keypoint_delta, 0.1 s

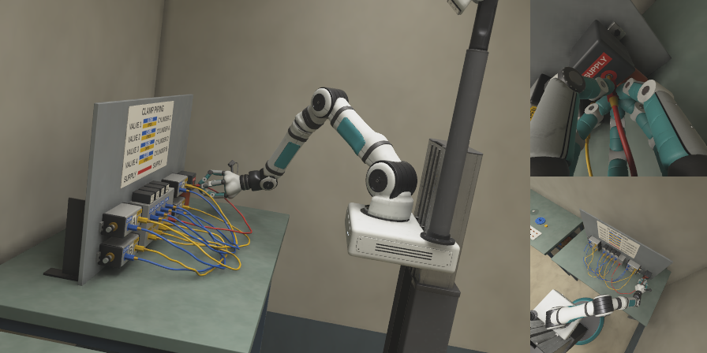R -170 467 2034, -95 31 5, 30 94 -17, 6, tips 0 -22 144, 10 -5 145, 5 3 144, -4 3 144, -10 -4 145. Base. Camera 565, 3 19 98, 99 -15 0

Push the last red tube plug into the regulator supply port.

R497499500493478505507523497t500525483i462515462m476471462r524470461l539514461 B500500500
